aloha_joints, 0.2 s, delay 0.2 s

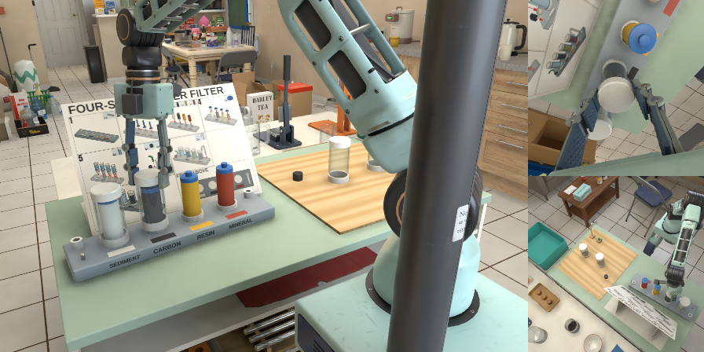R joints -34 32 -14 81 16 72 -119, 508 253 151, -10 10 -99, -71 -70 0, 54. Torso joints 346. Base. Camera -300 415 483, 81 -43 -39, -47 -88 -2
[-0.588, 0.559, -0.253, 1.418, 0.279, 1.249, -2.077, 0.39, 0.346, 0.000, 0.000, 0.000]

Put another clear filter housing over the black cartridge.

[-0.694, 0.513, -0.392, 1.521, 0.364, 1.143, -1.562, 0.33, 0.346, 0.000, 0.000, 0.000]
